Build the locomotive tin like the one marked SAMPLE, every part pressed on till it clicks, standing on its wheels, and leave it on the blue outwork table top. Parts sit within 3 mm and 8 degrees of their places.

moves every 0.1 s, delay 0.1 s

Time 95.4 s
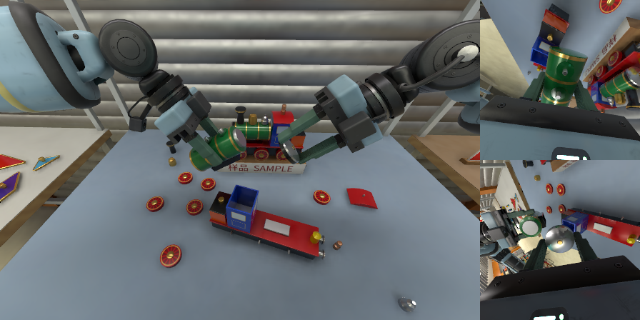C544 R524553313426567503567574494054e627531268 L494562321556582491508506600054e398524286

R466490512502499508500
R477503505501500504500
R488505501 L500499500
hold
hold
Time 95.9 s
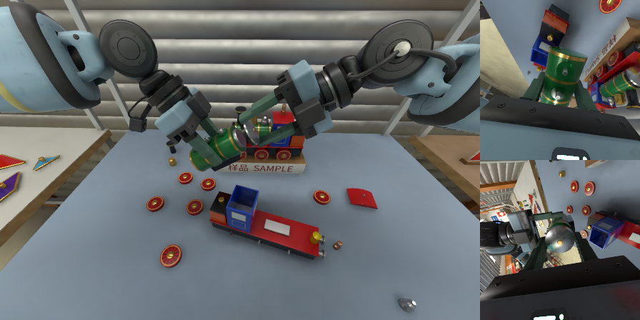C544 R507549319418557503557582498054e618531277 L494562321557582491508506599054e398524286

hold
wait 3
R497502500
R495504500
R494505500
R495504500
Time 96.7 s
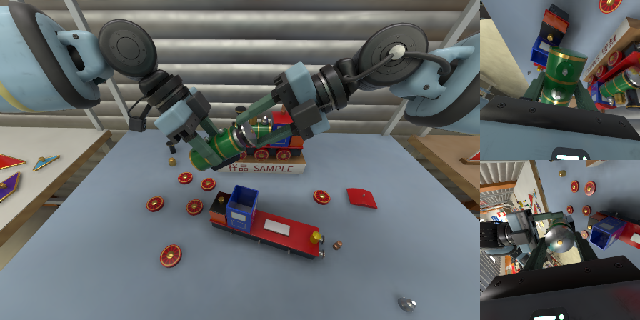C544 R506550319418557503557582498054e617531277 L493562321557582491508506600054e398524286

R495503500
R496502500
R497502500
hold
R499501500
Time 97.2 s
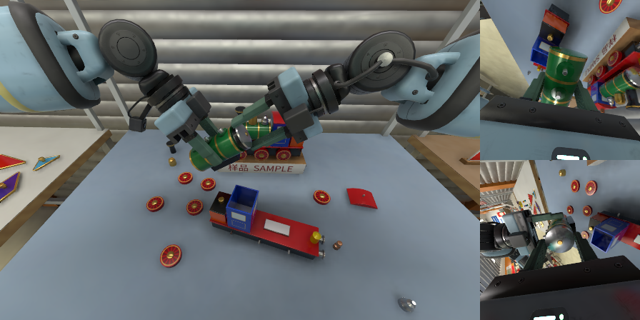C544 R504551319418557503557582498054e616532278 L493562321556582491508506600054e398524286

hold
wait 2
R499501500 L501499500
R497502500 L502499500
R496503500 L502499500
R494504500 L503498500
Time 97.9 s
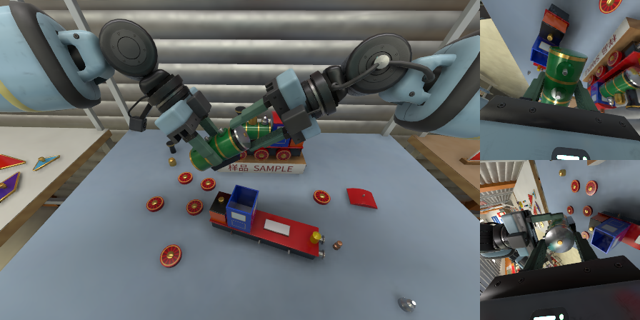C544 R503552319418557504557582498054e616532279 L493562321556582491508506600054e398524286

R493505500 L504497499
R492506499 L506496499500500499500
R490507499 L507495499
R489508499 L508494498
hold
